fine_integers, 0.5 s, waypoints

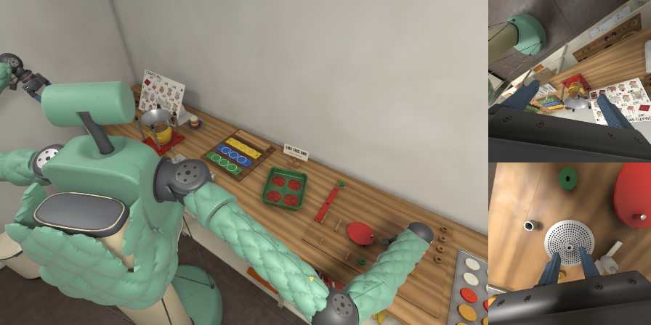R 121 -1038 58, 0 0 -100, 96 28 0, 36. L 519 638 424, 12 -41 -91, 96 29 0, 110. Base. Camera -454 -516 1098, 70 13 -70, 17 -99 -1
12051,-103787,5811,18873,25063,40,3570,51925,63777,42427,16540,22186,-3711,11000,0,0,0

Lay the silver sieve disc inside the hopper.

12073,-103730,2515,18852,25119,50,3570,51921,63777,42432,16538,22188,-3723,11000,4,-2,0
